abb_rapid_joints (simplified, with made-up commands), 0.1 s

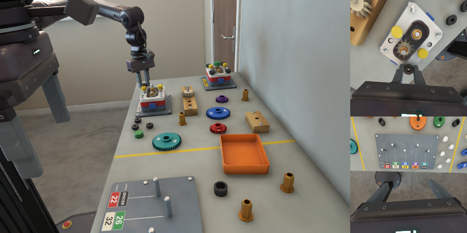R joints 14 137 -9 117 -74 44 113, 340 -437 313, 0 0 -100, 0 -100 0, 110. L joints 105 61 -115 108 -76 3 73, 447 298 88, 0 0 -100, -89 -46 0, 25. Torso joints 765. Base. Camera 483 -712 470, 8 87 -49, 99 -14 -9
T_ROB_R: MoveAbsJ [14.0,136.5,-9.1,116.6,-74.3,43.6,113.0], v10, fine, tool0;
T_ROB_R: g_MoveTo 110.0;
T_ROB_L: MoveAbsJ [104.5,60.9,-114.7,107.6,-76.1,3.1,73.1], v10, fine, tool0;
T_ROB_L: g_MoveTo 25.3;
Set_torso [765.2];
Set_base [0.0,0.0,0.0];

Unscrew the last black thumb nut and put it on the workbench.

T_ROB_R: MoveAbsJ [14.2,136.7,-9.0,116.5,-74.5,43.9,112.9], v10, fine, tool0;
T_ROB_L: MoveAbsJ [106.2,60.8,-116.4,107.9,-75.6,3.6,102.9], v80, fine, tool0;
T_ROB_L: g_MoveTo 16.6;
Set_torso [763.6];
